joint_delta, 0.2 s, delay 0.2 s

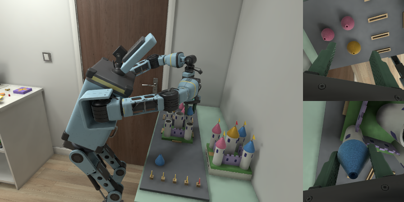R joints 122 -6 -91 54 97 -93 -50, 565 60 1011, 0 0 -100, -94 -34 0, 48. L joints 139 39 -102 75 -73 99 -3, 576 284 1114, 0 1 -100, -62 -78 0, 58. Torso joints 427. Base. Camera 258 -1063 1570, 4 92 -40, 100 -2 5

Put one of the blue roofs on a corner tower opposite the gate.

R492502498508494507504496
